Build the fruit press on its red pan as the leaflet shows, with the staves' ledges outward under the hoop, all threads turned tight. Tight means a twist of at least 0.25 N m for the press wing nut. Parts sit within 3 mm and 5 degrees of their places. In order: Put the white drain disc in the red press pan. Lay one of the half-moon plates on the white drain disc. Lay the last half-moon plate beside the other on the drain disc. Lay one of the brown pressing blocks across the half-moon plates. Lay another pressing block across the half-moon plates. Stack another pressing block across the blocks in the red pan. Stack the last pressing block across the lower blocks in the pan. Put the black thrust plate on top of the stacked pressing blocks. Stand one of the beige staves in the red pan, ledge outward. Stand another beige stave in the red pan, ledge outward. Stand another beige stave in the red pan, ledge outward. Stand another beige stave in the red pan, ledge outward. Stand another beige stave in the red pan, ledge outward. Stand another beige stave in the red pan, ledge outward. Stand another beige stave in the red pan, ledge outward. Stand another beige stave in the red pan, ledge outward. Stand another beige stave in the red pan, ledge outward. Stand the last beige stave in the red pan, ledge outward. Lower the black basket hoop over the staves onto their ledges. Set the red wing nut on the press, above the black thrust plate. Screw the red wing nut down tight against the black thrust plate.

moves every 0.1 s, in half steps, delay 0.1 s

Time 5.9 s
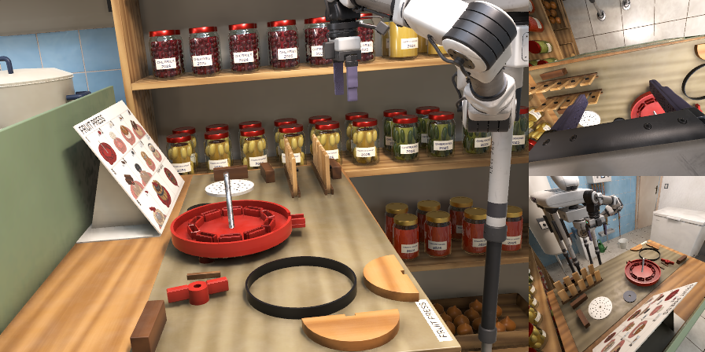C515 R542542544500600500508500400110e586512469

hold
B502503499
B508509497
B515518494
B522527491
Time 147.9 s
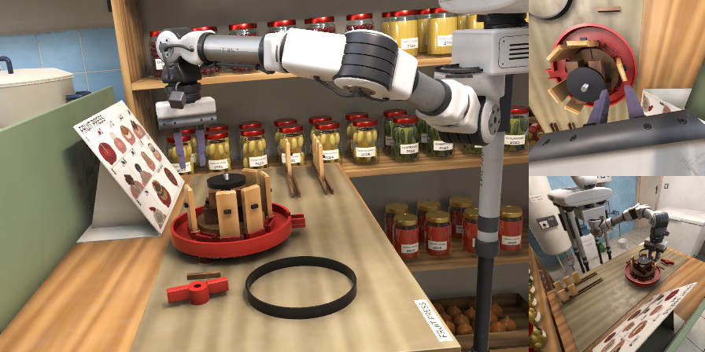C515 R460563507500600499401500488028e538517462

R540484587500578500500
R541490589501580498500
R541496589499580497500
R541500589501580498500
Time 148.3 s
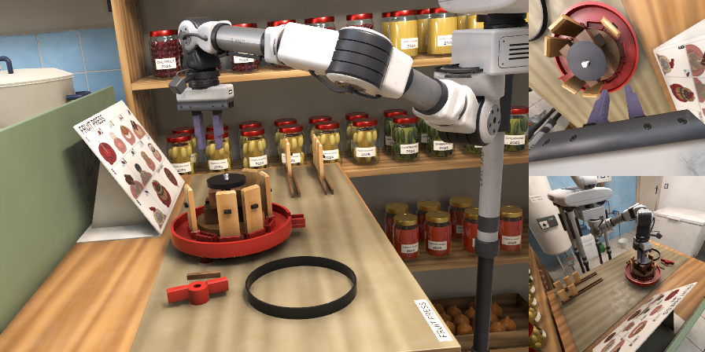C515 R469561526500600499410500544028e535517466

R542502588500580500500
R540504587500578500500e472518530
R541506589501578498500
R541508589501580498500
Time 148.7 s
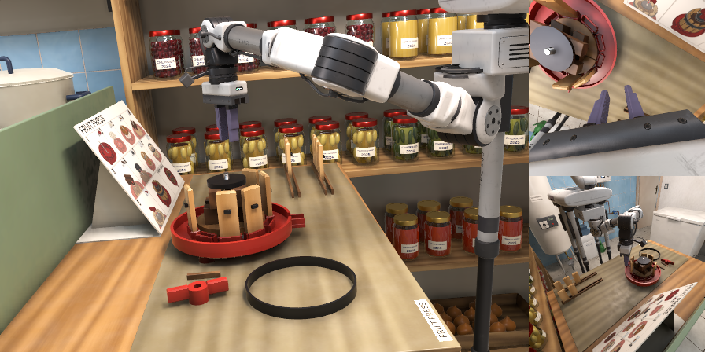C515 R477561544500600499449501586028e529520472

R541508589501580498500
R542510588501580498500
R539512588502580501500
R539512588502580501500
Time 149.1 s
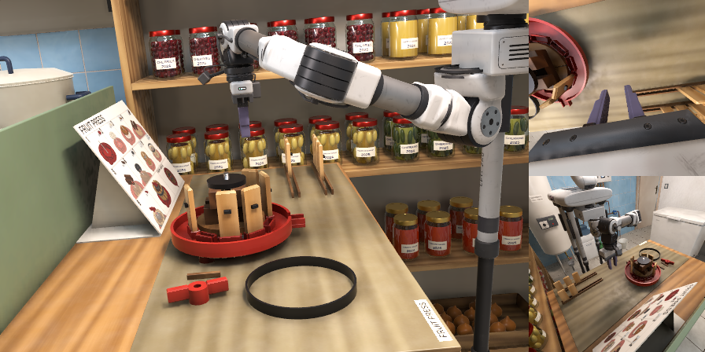C515 R486564563500600499506501600028e523523483

R542514588501580498500
R540514587501578498500
R539516588500578500500
R539516588502580501500
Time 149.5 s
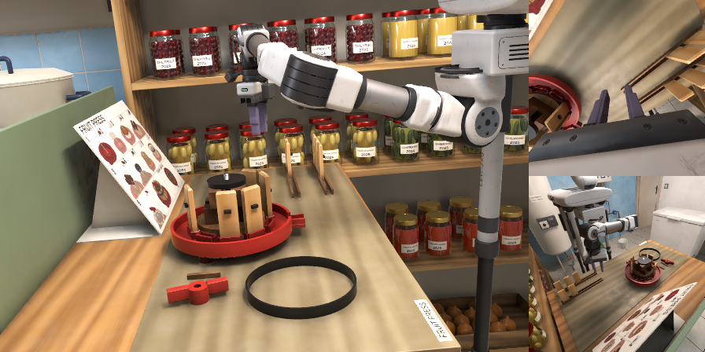C515 R495567582500600499560500580028e517527496

R540518587503580499500
R538520586501580498500
R539522584500578500500
R538522583502574501500
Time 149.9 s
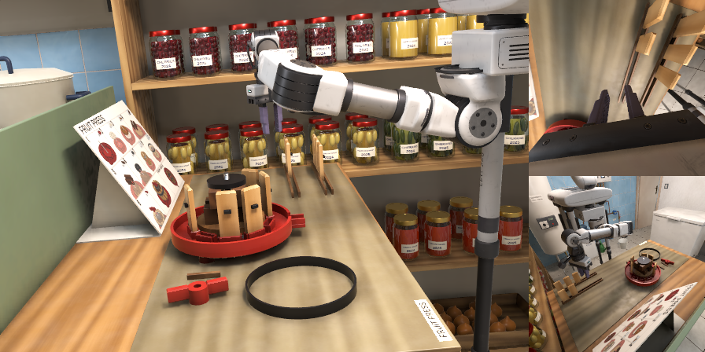C515 R503571600500600499594500534028e514530512

R537524577502558501500
R532524570500542500500
R525526558500522500500
R519526545
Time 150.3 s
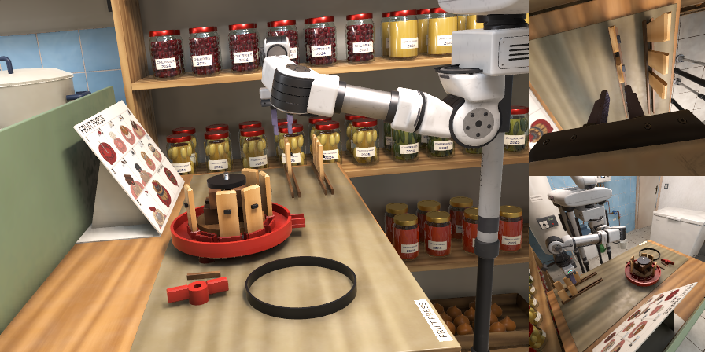C515 R510576615500600499600500502028e514534526

R511516524
hold
R500500500
hold
hold
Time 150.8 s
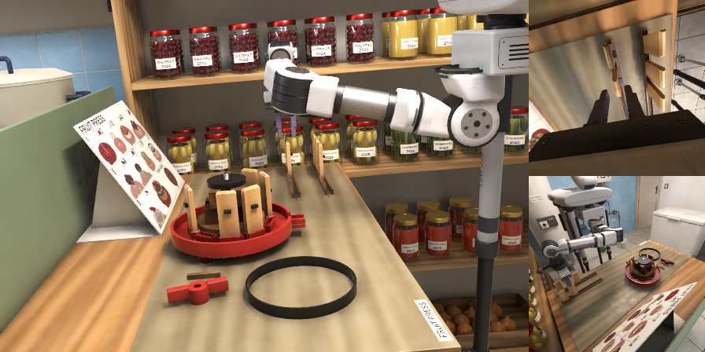C515 R511578618500600500600500502028e514534529

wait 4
R499514497e497512498
R499526497e494522494
R499532497
R501528498
